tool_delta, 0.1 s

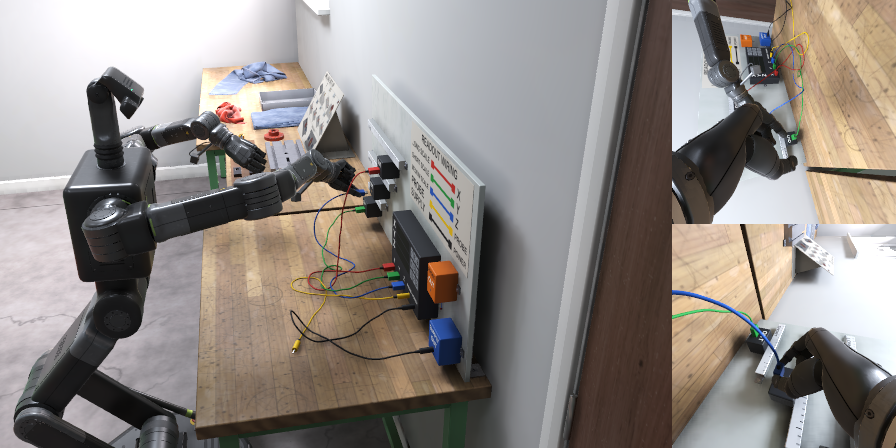R 37 741 1707, 77 62 13, -17 0 99, 8, tips 16 30 125, 15 62 126, 7 45 63, -10 43 56, -22 42 51. L -249 717 1814, 62 70 35, -49 0 87, 20, tips 15 -22 124, 15 -71 125, 7 -44 74, -10 -41 66, -21 -39 60. Base. Camera 908, -1 44 90, 100 3 0

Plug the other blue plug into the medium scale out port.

R497501502498497498492t502515496i503485495m500500500r500500500l501499501 L500500500500500500499t500500500i500500500m500500500r500500499l499500500 B500500500
